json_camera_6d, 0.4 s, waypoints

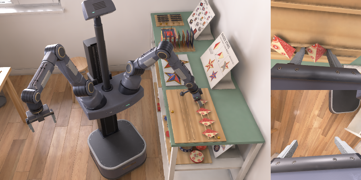R -502 192 1374, 3 73 69, 86 -37 35, 110. L 474 82 1836, 48 63 61, -2 -69 73, 64. Base. Camera 1355, -3 -73 -68
{"right": {"position": [-0.502, 0.192, 1.374], "rotation": [-0.513, -0.577, 0.636, 0.858, -0.371, 0.355], "gripper": 0.110}, "left": {"position": [0.474, 0.082, 1.836], "rotation": [-0.877, 0.364, 0.314, -0.024, -0.686, 0.727], "gripper": 0.064}, "base": [0.000, 0.000, 0.000]}

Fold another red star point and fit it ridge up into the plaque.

{"right": {"position": [-0.502, 0.192, 1.374], "rotation": [-0.512, -0.576, 0.637, 0.858, -0.371, 0.355], "gripper": 0.110}, "left": {"position": [0.470, 0.040, 1.818], "rotation": [-0.876, 0.376, 0.303, -0.039, -0.681, 0.731], "gripper": 0.054}, "base": [0.000, 0.000, -0.001]}
